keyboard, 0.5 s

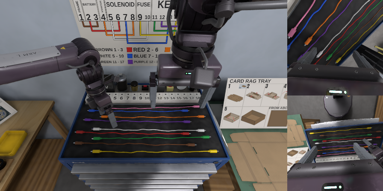R 84 261 229, 0 100 0, -100 0 0, 110. L -151 490 345, 17 96 -24, 61 -29 -74, 110. Base. Head 0 46. Camera 583, 0 72 70, 100 0 0

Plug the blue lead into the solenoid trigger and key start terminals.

L> a56 r13 w40 i7 e24 j13
